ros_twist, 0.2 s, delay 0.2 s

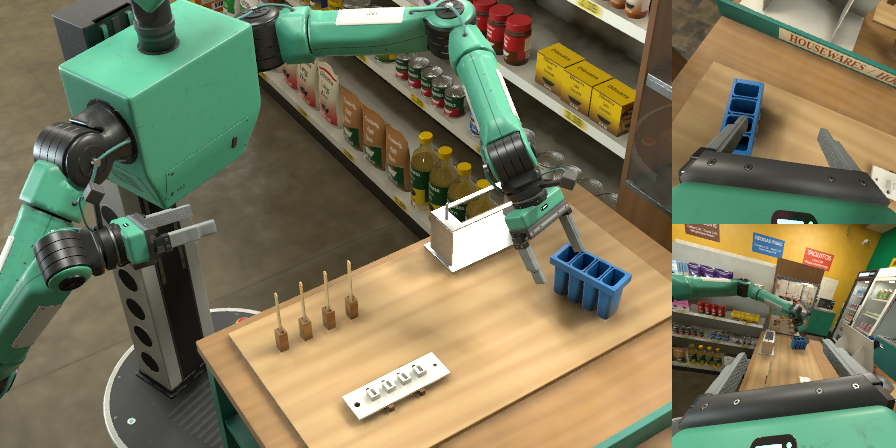R 425 -284 376, 39 92 -7, 86 -34 38, 110. L 824 183 152, 57 -7 -82, -12 -99 0, 103. Base. Camera 1349 -999 1316, -51 57 -64, 78 63 -5

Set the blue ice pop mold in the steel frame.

right_twist: {linear: {x: -0.001, y: 0.005, z: 0.001}, angular: {x: 0.00, y: 0.00, z: 0.00}}
right_gripper: {position: 0.110}
left_twist: {linear: {x: 0.051, y: 0.125, z: -0.083}, angular: {x: 0.00, y: 0.00, z: 0.04}}
left_gripper: {position: 0.079}
cmd_vel: {linear: {x: 0.000, y: 0.000}, angular: {z: 0.00}}
